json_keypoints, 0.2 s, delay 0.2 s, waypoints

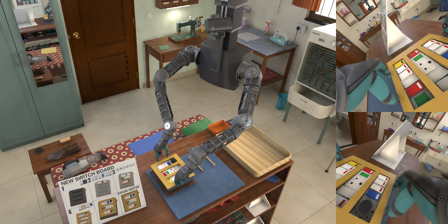R 630 -3 86, 0 24 -97, 95 -31 -7, 34, tips 14 13 124, 15 80 126, 6 44 75, -10 41 66. L 699 214 85, -8 1 -100, -95 31 8, 33, tips 15 -13 125, 15 -80 125, 6 -43 74, -10 -40 66. Base. Camera 1585 868 1380, -62 -53 -58, -66 75 0
{"right": {"points": [630.0, -31.6, 202.6, 605.0, 5.0, 87.9, 655.8, -11.4, 84.1], "thumb": [14.4, 13.4, 124.4], "index": [15.0, 80.3, 125.6], "middle": [6.3, 43.6, 74.6], "ring": [-9.8, 40.6, 66.0]}, "left": {"points": [708.1, 213.1, 204.9, 673.6, 222.1, 87.3, 724.1, 205.6, 83.3], "thumb": [14.7, -13.4, 124.9], "index": [14.8, -80.3, 125.3], "middle": [6.0, -43.1, 73.9], "ring": [-9.9, -39.8, 66.3]}, "base": [0.0, 0.0, 0.000]}

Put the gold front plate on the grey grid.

{"right": {"points": [625.5, -24.7, 200.5, 604.5, 12.0, 85.1, 654.5, -4.1, 82.9], "thumb": [24.1, 14.2, 124.4], "index": [16.0, 80.2, 124.6], "middle": [6.0, 43.6, 74.1], "ring": [-9.8, 40.7, 66.0]}, "left": {"points": [703.6, 209.1, 203.0, 670.6, 216.8, 84.9, 720.6, 200.0, 81.7], "thumb": [21.2, -13.4, 124.5], "index": [17.0, -79.1, 124.8], "middle": [6.0, -43.1, 74.0]}, "base": [0.0, 0.1, 0.000]}
